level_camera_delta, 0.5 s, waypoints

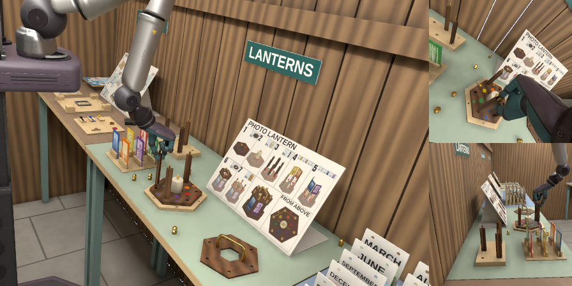R -99 498 1062, 6 100 3, 89 -6 45, 0, tips 15 36 124, 17 54 126, 6 43 69, -10 40 61, -20 37 57. Base. Camera 646, 6 37 93, 99 -16 0

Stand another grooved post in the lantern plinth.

R500508500t502518494i502482492m500500500r500500499l501500500 B500500500
